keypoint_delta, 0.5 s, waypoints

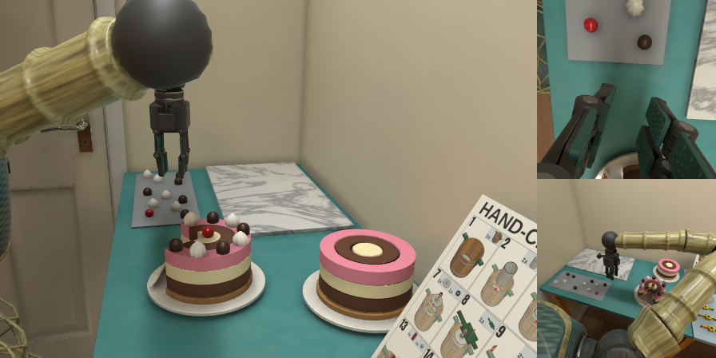R -214 329 1064, 1 100 -1, 100 -1 -1, 33. Camera 481, 1 32 95, 100 -2 0

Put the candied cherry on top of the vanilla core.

R430558568496500503496501502
